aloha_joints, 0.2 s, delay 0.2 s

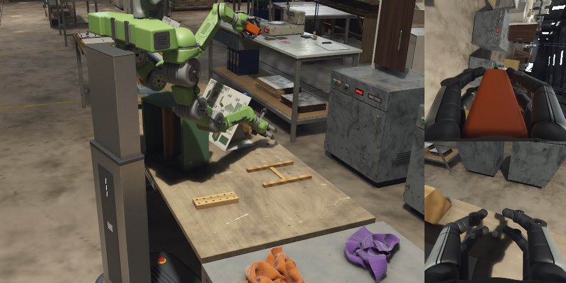R joints -20 19 22 43 151 40 -77, 749 -8 62, 79 9 -61, 11 -99 0, 25, tips 18 -21 147, 18 21 146, -18 21 147, -18 -21 147. L joints 0 38 63 37 153 89 -24, 801 197 559, 89 0 -45, 45 3 89, 34, tips 19 26 146, 18 -25 146, -18 -25 146, -18 26 146. Torso joints 752. Base. Camera -894 -1676 988, 56 73 -39, 80 -61 0
[-0.004, 0.659, 1.106, 0.641, 2.678, 1.548, -0.422, 0.27, 0.019, 0.026, 0.146, 0.018, -0.025, 0.146, -0.018, -0.025, 0.146, -0.018, 0.026, 0.146, -0.341, 0.339, 0.390, 0.756, 2.638, 0.695, -1.339, 0.20, 0.018, -0.021, 0.147, 0.018, 0.021, 0.146, -0.018, 0.021, 0.147, -0.018, -0.021, 0.147, 0.752, 0.000, 0.000, 0.000]

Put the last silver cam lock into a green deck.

[-0.005, 0.659, 1.109, 0.641, 2.676, 1.552, -0.423, 0.15, 0.018, -0.005, 0.132, 0.021, 0.017, 0.124, -0.015, 0.018, 0.123, -0.015, -0.018, 0.121, -0.342, 0.405, 0.296, 0.687, 2.611, 0.587, -1.245, 0.20, 0.018, -0.021, 0.147, 0.018, 0.021, 0.147, -0.018, 0.021, 0.147, -0.018, -0.021, 0.147, 0.752, 0.000, 0.000, 0.000]
